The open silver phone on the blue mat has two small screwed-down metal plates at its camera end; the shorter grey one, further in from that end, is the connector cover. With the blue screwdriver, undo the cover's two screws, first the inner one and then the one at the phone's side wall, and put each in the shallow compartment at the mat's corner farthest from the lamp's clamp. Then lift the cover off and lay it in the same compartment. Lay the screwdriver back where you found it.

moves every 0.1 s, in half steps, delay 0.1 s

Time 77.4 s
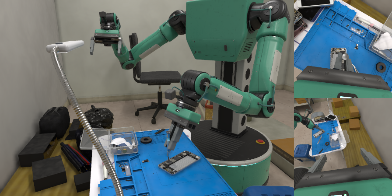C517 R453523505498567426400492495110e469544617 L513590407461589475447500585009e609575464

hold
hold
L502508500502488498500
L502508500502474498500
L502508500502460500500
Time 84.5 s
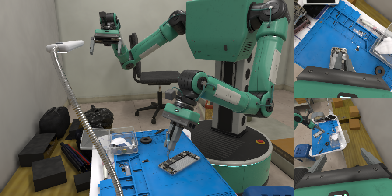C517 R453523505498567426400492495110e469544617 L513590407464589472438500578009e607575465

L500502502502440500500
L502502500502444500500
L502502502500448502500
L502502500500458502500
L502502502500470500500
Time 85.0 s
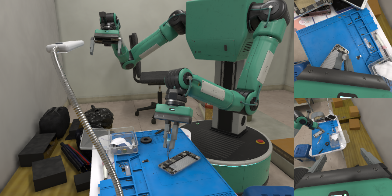C517 R453523505498567426400492495110e469544617 L513590407482589458408500539009e597574474

L502498500
L502494500502494500500
L502490500
L502486500
hold
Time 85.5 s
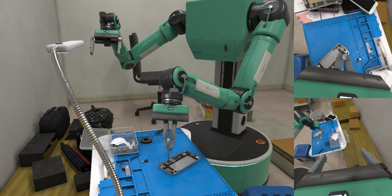C517 R453523505498567426400492495110e469544617 L513589407489589457403500525009e593573475

hold
hold
hold
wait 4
R502498500500500500460 L508496501498524500500
R504500498500500500460 L512496503498550500500
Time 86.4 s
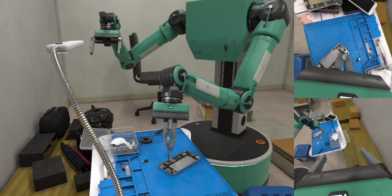C517 R453523505498567426400492495110e469544617 L513588407488589457403500525009e593573475

R511504489500498500460 L521494504500576500500
R519514474500494500460 L521494506500594500500
R531530451502490500460 L523494506500602500500
R541542431504486500460 L523496508500604500500
R550550418504484500460 L525500507500606500500
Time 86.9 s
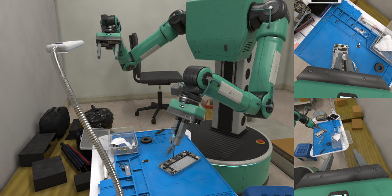C517 R457528498502568427401492490053e469546613 L518587408462589476448500585009e609576466

R553552414502482500469e514532424 L525500507498606500500
R555554414502482498500e518532422 L525504505498606500500
R553554414502482498500e518526422 L523504506500602500500
R551554414504482500500e518520424 L521504504500586500500
R554554416504482500500e520518423 L515504505500566500500
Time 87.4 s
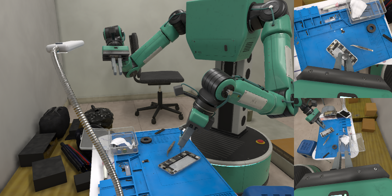C517 R471542476514570430404494474011e472553594 L524588410458589517537500593009e621569449

R554554416502482500500 L508508503500536500500
R554554416502482498500 L504510502
R551554414502482498500 L502508502500502500500
R551552414504482500500 L500506502
R552554416504482500500 L500506500
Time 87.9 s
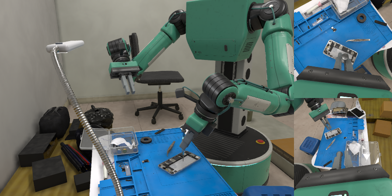C517 R484557453526572436409496458011e478556575 L526591410463589526557500582009e621566444

R552552416502482500500e538502418 L500506500
R552556416502484498500 L502504500
R552556418502484500500 L502506502
R546558423502486500500
R543562429502488500500
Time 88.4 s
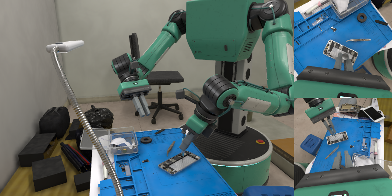C517 R498572431537574443417498444011e487556554 L525592410462589526557500582009e621566445

R538566436502490498500
R534570442502492500500
R531570449500494500500
R529568453500494500500
R520554464
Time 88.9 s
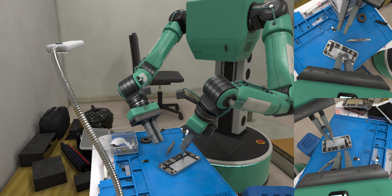C517 R507590415542574448422500437011e498552538 L525592410462589526557500582009e621566445

R514536476500498500500
R507518491
hold
hold
hold
hold
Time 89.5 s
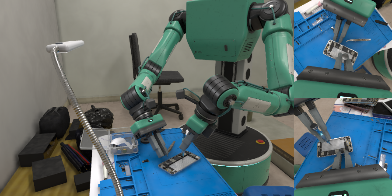C517 R510596410543574449423500436011e503550530 L525592410462589526557500582009e621566445

hold
hold
R500496502
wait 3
R505498493
R510500483
R517502472
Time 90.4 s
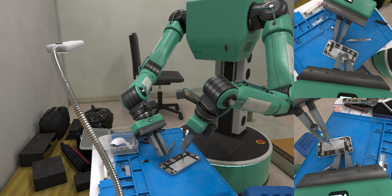C517 R510596410543574449423500436011e503550530 L525592410462589526557500582009e621566445

R517504470
R516506478
R509508489
R502508496
R500506500
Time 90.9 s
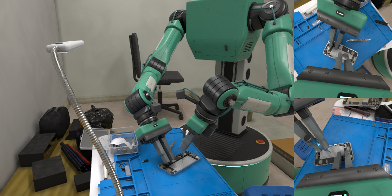C517 R514598404543574449423500436011e509545523 L525592410462589526557500582009e621566445

R500504502
hold
hold
hold
hold
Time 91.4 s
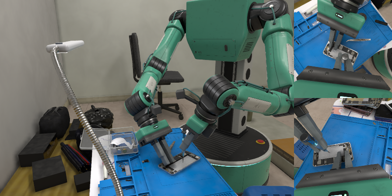C517 R514599403543574448423500436011e509544522 L525592410462589526557500582009e621566445

R502498504
hold
hold
hold
R500498502500500500497
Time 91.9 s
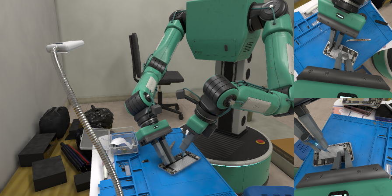C517 R514599403543574448423500436011e509545523 L525592410462589526557500582009e621566445

hold
hold
R500498502500500500497
hold
hold
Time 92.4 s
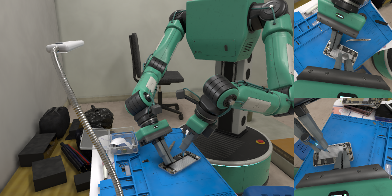C517 R514599403543574449423500436002e509545523 L525592410462589526557500582009e621566445

R500500502
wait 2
R500498502
R500496502
R500494502
R500492502
R500490502
R500490502
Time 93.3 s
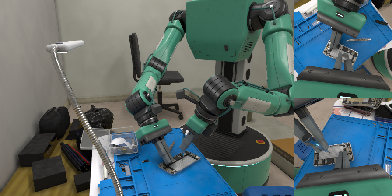C517 R514598403543574449423500436001e509545523 L525592410462589526557500582009e621566445

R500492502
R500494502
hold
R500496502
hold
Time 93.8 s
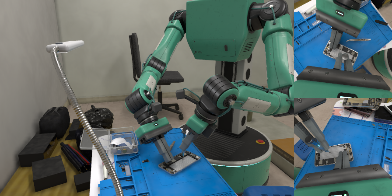C517 R514597403543574449423500436001e508545523 L525592410462589526557500582009e621566445

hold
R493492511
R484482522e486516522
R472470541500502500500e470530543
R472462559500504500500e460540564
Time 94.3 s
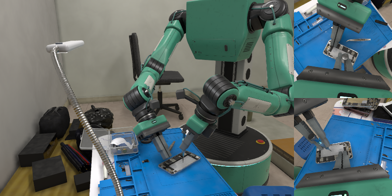C517 R512595406543574449423500436002e506546525 L525592410462589526557500582009e621566445

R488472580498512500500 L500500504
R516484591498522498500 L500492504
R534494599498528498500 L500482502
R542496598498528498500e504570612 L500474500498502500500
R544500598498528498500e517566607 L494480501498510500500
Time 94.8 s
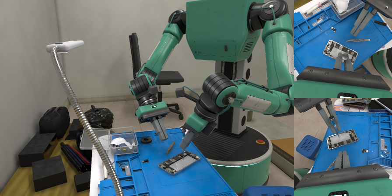C517 R512590425535574442415499448002e498562550 L526590410463589526557500582009e621566444

R542500598498530498500e525558604 L486492501500520498500
R542500598498530498500e531552601 L476498500500534498500
R542500598498528498500e538546597 L470496501500542500500
R540506592498526498500 L468496499498546500500
R537512583498522498500 L468496499498546500500
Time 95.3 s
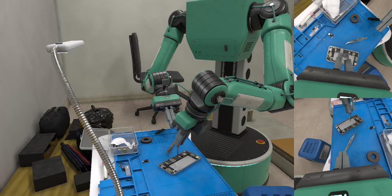C517 R524590453518572432403499474001e504577577 L520588410471589535577500564009e614560440

R527526564498516498500 L468498499498548500500
R517536546 L470500499498546500500
R509538531500502500500 L474502499500538500500
R506528521 L480504500500528500500
R503516510 L490502501498516500500
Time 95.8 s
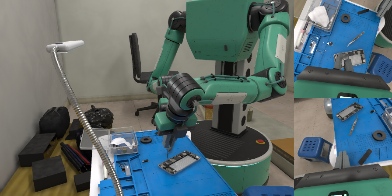C517 R528597466512571430401500484001e512583594 L513589409486589543595500530009e599548436

hold
hold
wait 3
L500498502
L498498502
hold
